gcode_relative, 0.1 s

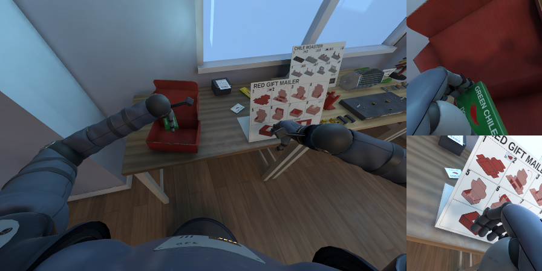R 470 -256 964, 11 5 -99, 99 -1 11, 60, tips 15 10 124, 21 85 125, 4 85 125, -13 85 122, -27 87 109. L 559 200 943, 7 0 -100, -92 -39 -7, 94, tips 15 8 124, 21 -102 125, 5 -100 126, -13 -100 122, -28 -98 106. Base. Head 5 52. Camera 125 7 1404, 61 5 -79, 9 -100 0

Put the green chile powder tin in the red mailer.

T1 G91 G1 X0.0 Y0.0 Z0.0 A0.0 B0.0 C0.0 S59.3
T2 G91 G1 X-0.8 Y-2.1 Z-8.8 A0.1 B0.0 C-0.1 S79.6
